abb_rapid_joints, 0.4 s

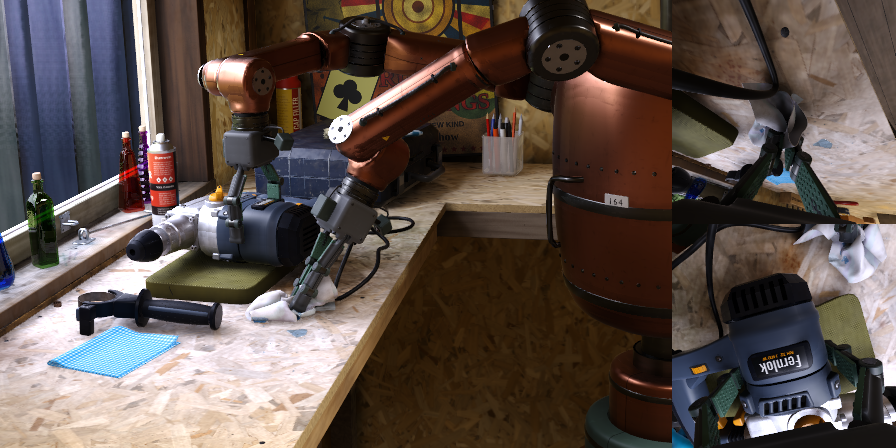R joints 92 67 -87 67 -76 86 -105, 657 -366 87, -2 -1 -100, 85 53 -2, 121. L joints 120 13 -122 66 -77 39 -112, 697 -141 26, 53 -10 -84, 17 98 0, 4. Torso joints 367. Camera 1493 1330 587, -49 -83 -25, -86 51 -3
T_ROB_R: MoveAbsJ [91.8,67.4,-87.4,66.9,-75.8,85.9,-105.0], vmax, fine, tool0;
T_ROB_R: g_MoveTo 121.3;
T_ROB_L: MoveAbsJ [119.7,13.4,-122.0,66.4,-77.2,39.5,-111.8], vmax, fine, tool0;
T_ROB_L: g_MoveTo 4.3;
Set_torso [367.3];

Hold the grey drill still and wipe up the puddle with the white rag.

T_ROB_R: MoveAbsJ [92.1,68.0,-87.0,68.5,-75.5,85.2,-104.1], vmax, fine, tool0;
T_ROB_R: g_MoveTo 111.9;
T_ROB_L: MoveAbsJ [121.3,16.3,-121.5,68.0,-75.5,40.4,-114.3], vmax, fine, tool0;
T_ROB_L: g_MoveTo 0.0;
